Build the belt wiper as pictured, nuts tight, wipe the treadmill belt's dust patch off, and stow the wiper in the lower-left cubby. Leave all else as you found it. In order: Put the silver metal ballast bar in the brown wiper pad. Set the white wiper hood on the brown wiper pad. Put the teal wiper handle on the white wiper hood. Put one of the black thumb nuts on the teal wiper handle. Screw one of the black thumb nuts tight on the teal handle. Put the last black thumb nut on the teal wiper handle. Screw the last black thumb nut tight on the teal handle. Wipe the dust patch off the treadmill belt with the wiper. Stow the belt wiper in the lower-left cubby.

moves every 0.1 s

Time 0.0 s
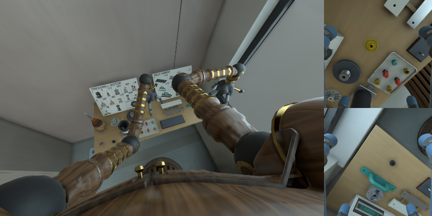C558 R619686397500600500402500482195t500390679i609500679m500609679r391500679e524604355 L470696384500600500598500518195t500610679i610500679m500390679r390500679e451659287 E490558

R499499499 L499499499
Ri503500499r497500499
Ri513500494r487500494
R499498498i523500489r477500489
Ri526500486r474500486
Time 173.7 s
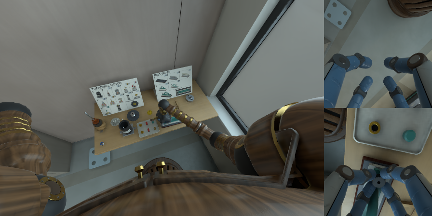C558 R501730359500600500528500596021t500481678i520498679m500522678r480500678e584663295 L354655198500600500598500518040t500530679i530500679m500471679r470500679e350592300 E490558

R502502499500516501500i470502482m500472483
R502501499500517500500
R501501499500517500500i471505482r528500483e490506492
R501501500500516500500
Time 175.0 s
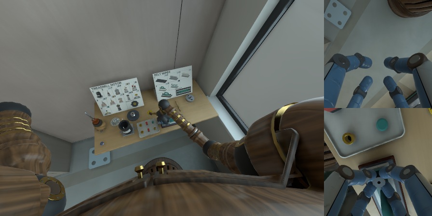C558 R502730359500600500573500568020t500482677i520497679m501521678r481501678e574669284 L355655198500600500598500518040t500530679i530500679m500471679r470500679e351591300 E490558

Rt500501499i498500499m500498499r502500499
Rt500499500i501500500m500501500r499500500
Rt500499500i501500500m500502500r499500500
Rt500499499i501501499m500502499r498500499
Rt500498499i501501499m500502499r498500499
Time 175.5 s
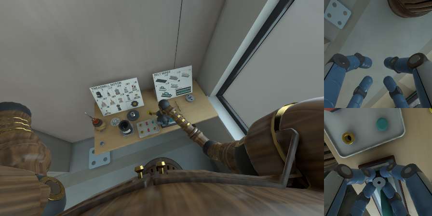C558 R502730359500600500573500568025t500479677i523496679m502524678r479501678e574669284 L355655198500600500598500518040t500530679i530500679m500471679r470500679e351591300 E490558

Rt500495500i505502499m499505500r493500500
Rt500494501i506503500m498506501
Ri504503500m498506501
Rt500498501m498504501r498499501
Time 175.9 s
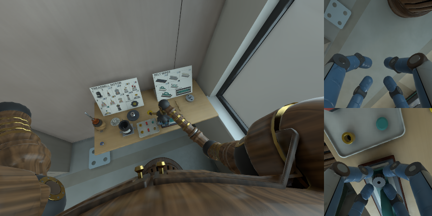C558 R502730359500600500574500568037t500473678i528499678m501529678r473501678e574669284 L354655198500600500598500518040t500530679i530500679m500471679r470500679e350591300 E490558

R501499499500497501500i499501501
R501498499500490501500i499501500m498502501
R502497500500484500500m498501501
R502496500500482500500m500498500e514492517
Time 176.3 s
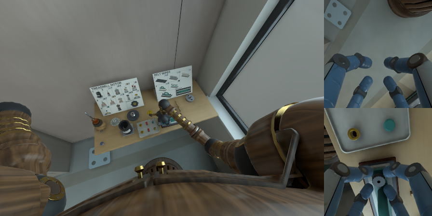C558 R502729359500600500561500579039t500473679i527500679m499531679r472500679e577668287 L355655198500600500598500518040t500530679i530500679m500471679r470500679e351591300 E490558

R501497499500477500500m501496500e518490520
R501498499500467500500
R501499499500467501500
R502500499500482501500
